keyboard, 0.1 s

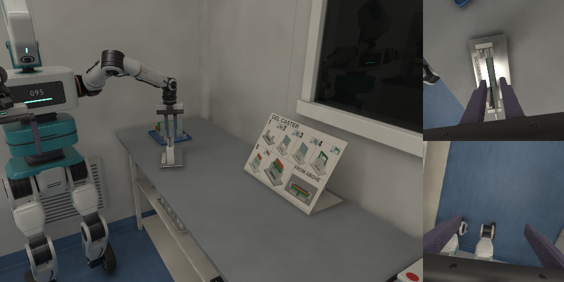R -639 418 880, 0 100 0, -78 0 -63, 128. L -201 549 1395, 0 100 -1, 99 0 11, 26. Base. Camera 685, 0 38 92, 100 0 0

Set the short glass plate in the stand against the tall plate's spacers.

L> r10
